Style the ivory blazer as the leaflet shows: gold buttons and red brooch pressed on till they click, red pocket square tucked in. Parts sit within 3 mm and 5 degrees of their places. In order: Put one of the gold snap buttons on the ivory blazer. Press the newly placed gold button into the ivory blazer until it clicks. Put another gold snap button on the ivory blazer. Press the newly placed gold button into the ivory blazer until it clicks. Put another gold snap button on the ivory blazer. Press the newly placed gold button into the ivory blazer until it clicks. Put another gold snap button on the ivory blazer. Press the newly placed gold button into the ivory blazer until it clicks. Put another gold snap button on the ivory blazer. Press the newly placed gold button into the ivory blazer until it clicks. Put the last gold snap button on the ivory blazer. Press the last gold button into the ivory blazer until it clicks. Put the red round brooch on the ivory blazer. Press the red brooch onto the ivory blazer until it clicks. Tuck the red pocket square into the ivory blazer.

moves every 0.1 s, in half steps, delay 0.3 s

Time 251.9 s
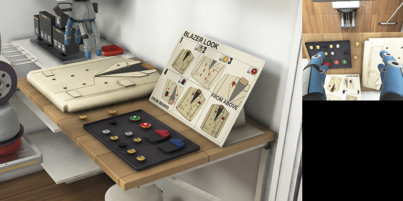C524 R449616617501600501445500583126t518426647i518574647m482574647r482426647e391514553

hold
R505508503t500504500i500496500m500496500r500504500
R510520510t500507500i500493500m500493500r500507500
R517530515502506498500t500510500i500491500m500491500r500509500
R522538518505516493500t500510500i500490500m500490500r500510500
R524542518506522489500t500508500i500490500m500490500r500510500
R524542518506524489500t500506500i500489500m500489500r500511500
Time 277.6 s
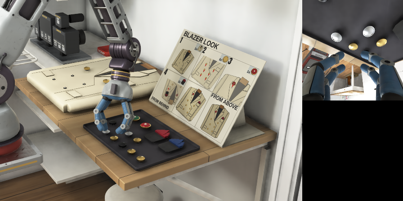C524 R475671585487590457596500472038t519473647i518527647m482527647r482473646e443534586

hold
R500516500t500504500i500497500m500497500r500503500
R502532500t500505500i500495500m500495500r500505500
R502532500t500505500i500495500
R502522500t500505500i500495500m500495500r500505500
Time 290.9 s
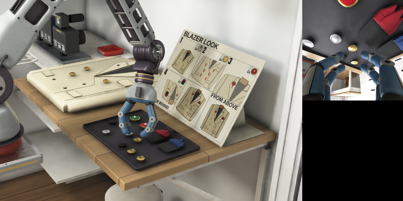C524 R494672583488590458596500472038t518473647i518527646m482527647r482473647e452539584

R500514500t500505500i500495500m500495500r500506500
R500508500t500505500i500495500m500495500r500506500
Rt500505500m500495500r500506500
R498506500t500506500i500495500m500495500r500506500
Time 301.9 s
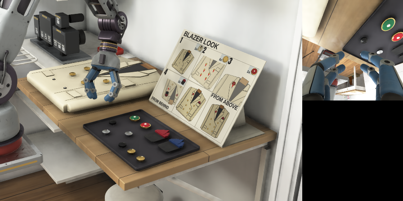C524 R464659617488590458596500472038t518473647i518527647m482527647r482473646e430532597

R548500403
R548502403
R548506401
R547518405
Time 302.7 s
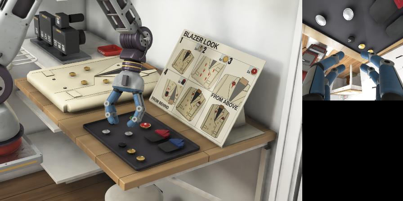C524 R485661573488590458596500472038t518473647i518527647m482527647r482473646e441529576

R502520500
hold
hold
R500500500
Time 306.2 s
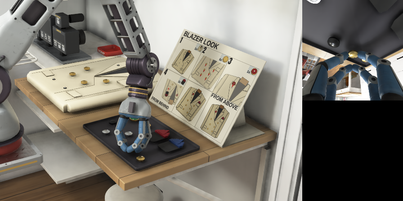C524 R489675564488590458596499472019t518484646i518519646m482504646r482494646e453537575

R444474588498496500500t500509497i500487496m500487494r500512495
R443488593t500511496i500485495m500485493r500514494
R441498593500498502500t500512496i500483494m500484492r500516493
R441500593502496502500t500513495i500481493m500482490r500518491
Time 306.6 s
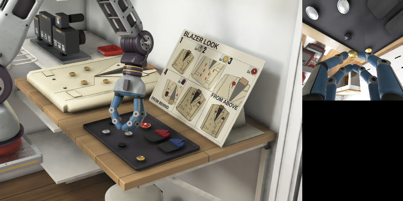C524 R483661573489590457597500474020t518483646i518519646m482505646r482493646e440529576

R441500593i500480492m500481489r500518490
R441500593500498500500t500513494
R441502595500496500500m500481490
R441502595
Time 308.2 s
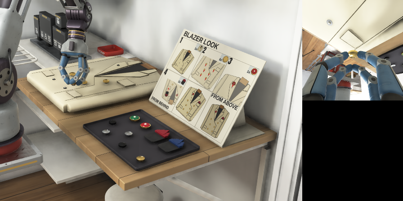C524 R432659655494590456599500485019t518484646i518519646m482504646r482494646e414539618

R443504593
R444510586502498500500
R458516565
R473518540
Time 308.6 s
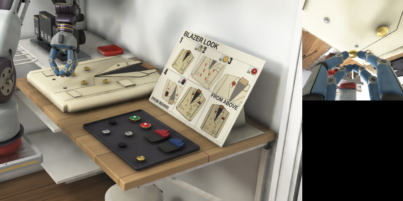C524 R419659676494590456599500488019t519484646i518519646m482504646r482494646e407548629

R488512521
R496504509t500509496i500486495m500487493r500512494
R500502502t500506498i500491497m500492496r500507497
hold
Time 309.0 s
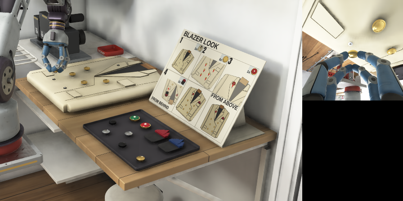C524 R410662690495590456599500489019t518484646i518519646m482504646r482494646e402557638

hold
hold
R499514494
R496526491
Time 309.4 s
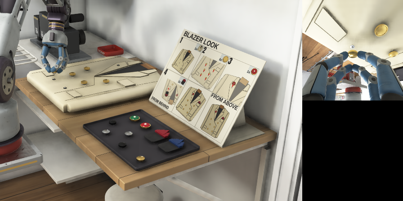C524 R409663692495590457599500488020t518483646i518519646m482504646r482493646e402558639

R497526494
R500516500
R500510500
R500506500
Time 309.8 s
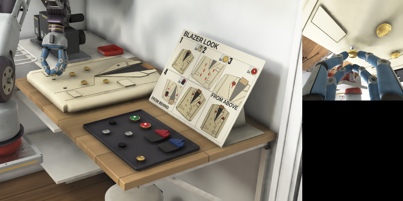C524 R409666690495590457599500488020t518483647i518519646m482504646r482493646e402559639

hold
hold
hold
Rt500503499i500495499m500496498r500504498
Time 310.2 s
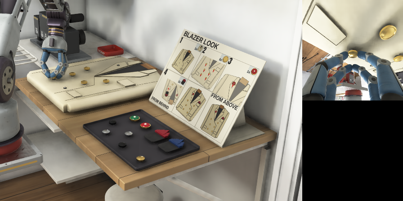C524 R408668690495590457599500488020t518483647i518519646m482504646r482493646e402560640

Rt500501500i500499500m500499500r500501500
Rt500499500i500501500m500501500r500499500
hold
Rt500499500i500501500m500501500r500499500
Rt500499500r500499500
Rt500495500i500505500m500505500r500495500
Rt500492500i500508500m500512500r500488500
Rm500515500r500486500
Rt500498500i500504500m500514500
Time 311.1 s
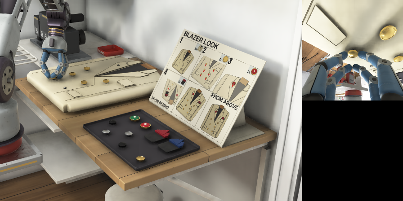C524 R409669690495590457599500488024t518481647i518521646m482506647r482491646e402560640

Rt500501500i500501500
Rt500502500i500499500
Ri500498500
Ri500497500
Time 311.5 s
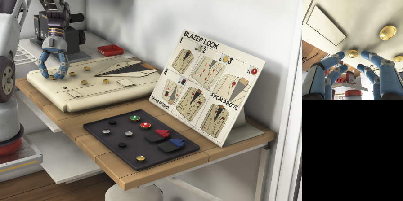C524 R409669690495590457599500488039t518474647i518528647m482520647r482478646e402560640

Ri500497500
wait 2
R500488500
R498476500
R486476501
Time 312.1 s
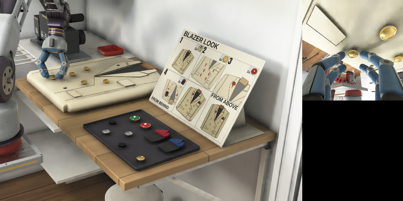C524 R409669690495590457599500488034t518475647i518525647m482525647r482476646e402560640

R476484501
R474494501
R478504502
R486512501
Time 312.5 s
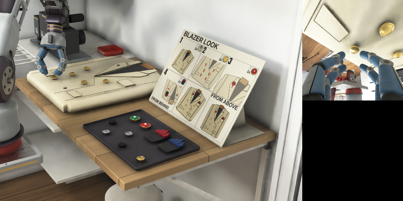C524 R407665691495590457599500488033t518475647i518525646m482525647r482476646e401558639

R495518497
R499518496
R499518496
hold
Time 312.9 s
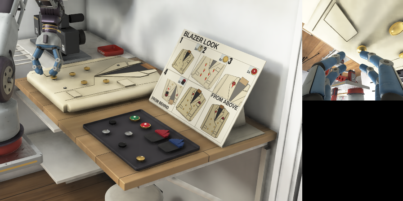C524 R403665691495590457599500488033t518475647i518524646m482525647r482476646e399558639

R499516496i500500503
Ri500501503
Ri500501504
R497514496t500498500i500503504m500502500r500498500
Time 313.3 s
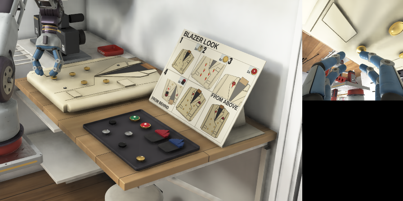C524 R403666691496590457599499488033t518475647i518524644m482525647r482476646e399558639

R497500496i500505504r500497500
R502486491497498505500i500506503m500502500
R522472465t500499500i500506502
R543466439500498502500i500501499
R558476419502496502500i500499498
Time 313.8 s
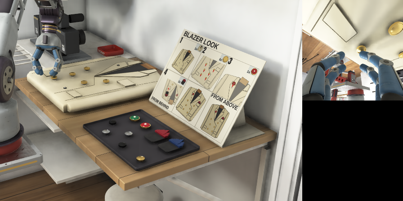C524 R403665691496590458599499488034t518474647i518524647m482526647r482474646e399557639

R562488412i500498498
R564496410500496500500
R563498408502496500500
R563498408502496500500
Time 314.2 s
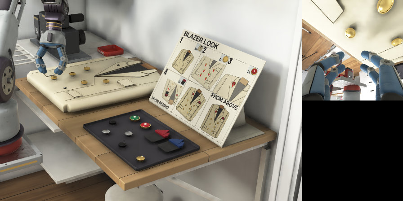C524 R411660679496590458600500491039t518473647i518528647m482527647r482473646e403548630

R564498410
R564500410500496498500
R564500410502496498500
R564498410502496500500
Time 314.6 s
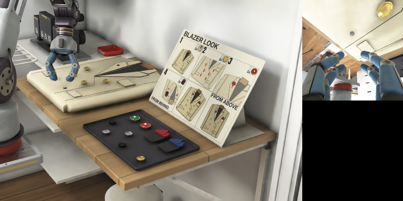C524 R425660659496591459600501493038t518473647i518527646m482527647r482473646e409538618

R563498408502496500500
R563500408502496500500
R564500410
R564500410500496500500
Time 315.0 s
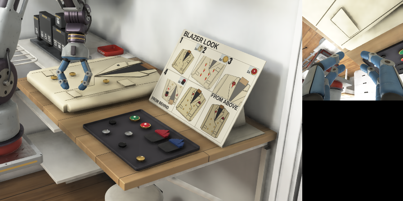C524 R439660639498592460600501495038t518473647i518527646m482527647r482473646e415532607

R562500410
R564500410502496498500
R564500410502496498500
R564498410502496500500
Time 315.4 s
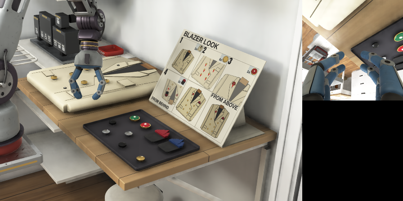C524 R453660619498592461600501498038t518473647i518527646m482527647r482473646e421528595

R564498410502496500500
R564500410
R564500410500496498500
R566500410502496498500
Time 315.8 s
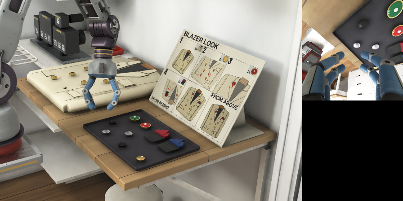C524 R467660599499593463600501501038t518473647i518527646m482527647r482473646e426525585

R566500410502496500500
R566504412500496500500
R564510412500496498500
R559530419502496498500
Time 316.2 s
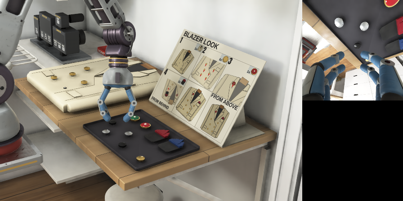C524 R481660579501593464600500503038t518473647i518527646m482527647r482473646e432525575

R552546431
R532552457500498500500
R513544483
R504528499
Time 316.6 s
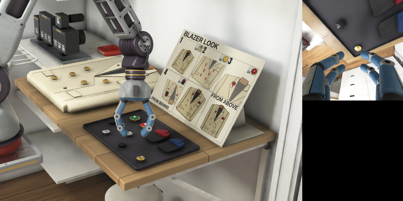C524 R494663560502594466600500506038t518473647i518527646m482527647r482473646e440527567

R500512502
hold
hold
hold
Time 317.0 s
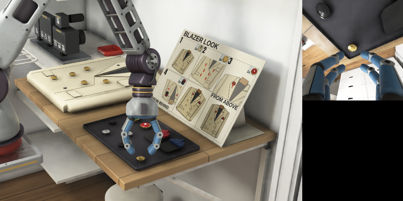C524 R498672554502594466600501507038t518473647i518527646m482527647r482473646e449532565

R500516498t500505500i500497500m500496500r500503500
R499532496t500506500i500496500m500495500r500505500
R497532496t500506500i500496500m500495500
R498522498t500506500i500496500m500495500r500505500
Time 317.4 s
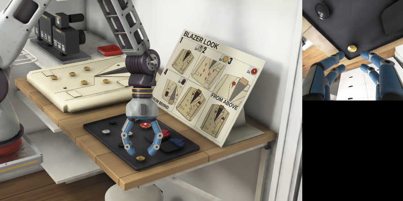C524 R498672554502594466600500507038t518473647i518527646m482527647r482473646e449532565

R500514500t500506500i500496500m500495500r500505500
R502510500t500506500i500496500m500495500r500505500
Rt500501499i500499500m500495500r500505500
R500506500i500501500m500495500r500505500
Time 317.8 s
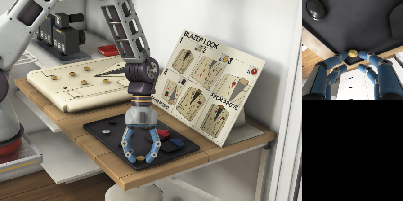C524 R498678553502594466600500507025t518482647i518522646m482521647r482479646e454536566

Rm500495500r500505500
Rm500495500r500505500
Rt501500500i500502501m500495500r500505500
Rm500495500r500505500
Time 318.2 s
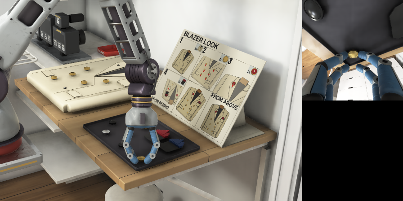C524 R498679553502594466600500507023t518482647i518521646m482515647r482485646e454536566

Rm500495500r500505500
Rm500495500r500505500
Rm500498500r500503500
Rt500505499i500494499m500493497r500507497
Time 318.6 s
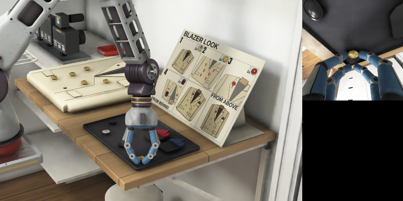C524 R498679553502594466600500507023t518482646i518522646m482509647r482490647e454536566

Rt500510496i500486496m500486492r500513492
Rt500514494i500481493m500481489r500518489
Rt500512495
Rr500517491
hold
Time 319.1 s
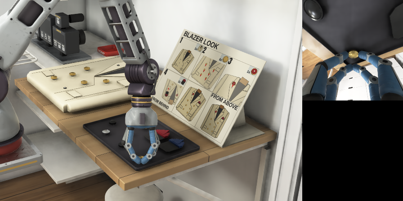C524 R498679553502594466600500507021t518484646i518521646m482506646r482494646e455536566

hold
R498488500
R498468500
R495438507500496500500t500509497i500484495m500485493r500514493
R491420516500494500500t500505499i500490498m500491496r500509497
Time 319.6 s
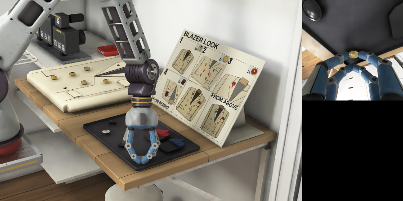C524 R498679553502594466600500507019t518485645i518520645m482505645r482494645e455536566

R472430544500494500500t500504499i500493499m500493497r500507498
R455452570498492500500t500506498i500492498m500492496r500508497
R446474586498492500500t500508497i500490497m500489495r500511495
R444488588500492502500t500509497i500488496m500487494r500513494
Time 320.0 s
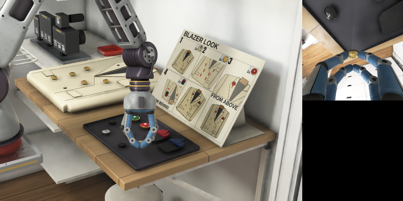C524 R496665556504594466600500509020t518484646i518520646m482505646r482494646e444529565

R442498591500492502500t500510496i500485495m500486493r500514493
R440500591500494500500t500511496i500483494m500484492r500516492
R440502591500494500500t500512495i500481493m500482491r500518491
R440502591502492502500i500482493
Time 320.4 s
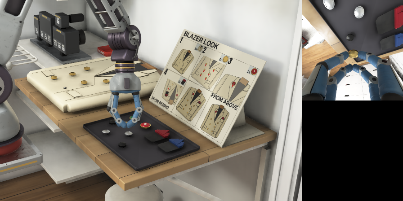C524 R485660575506594465599500516020t518484646i518520646m482505646r482494646e433525572

R443502593502492502500
R443502593502492502500m500482490
R440502591500492502500
R440500591500494500500
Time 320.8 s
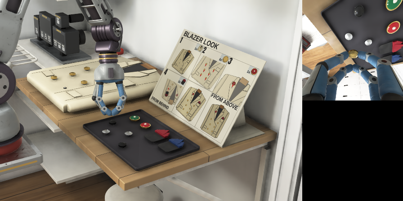C524 R472660595508594466598500522019t518484646i518519646m482505646r482495646e426524581

R443500593502494500500
R443502593502492502500
R443502593500492502500
R443502593500494502500
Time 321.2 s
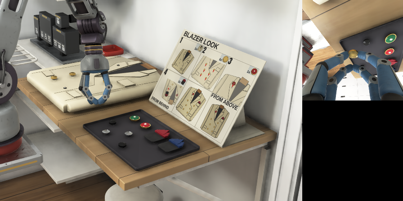C524 R459660615510594466596499527019t518484646i518519646m482505646r482494646e420525590

R442502591500494500500
R442502591502492500500
R441502593502492502500
R443502593500492502500t500511496i500484494m500484492r500516492
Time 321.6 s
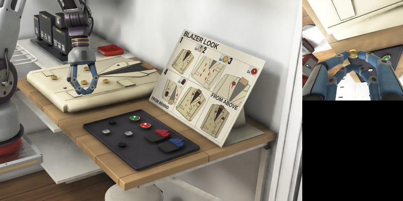C524 R446660635511594467595500532019t518484646i518519646m482505646r482494646e415528600

R442506591500492500500t500510496i500486495m500486493r500514493
R446510586502494500500t500511496i500484494m500484492r500516492
R459514563t500507497i500490497m500490495r500510495
R475518540t500505498i500492497m500492496r500508496
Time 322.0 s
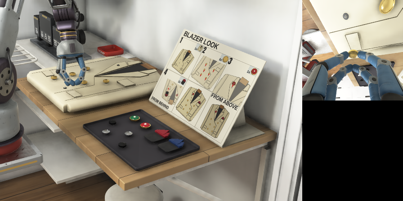C524 R433661656513594468592500538019t518484646i518520646m482505646r482494646e409533611

R487514519i500493498m500493497r500507497
R495506507
hold
hold
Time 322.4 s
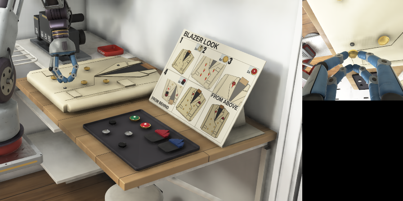C524 R425664668514594468592500540020t518484646i518520646m482506646r482494646e404539620

R500500500
hold
R500502500
R498512500
R498524502
R498524502
R500514500
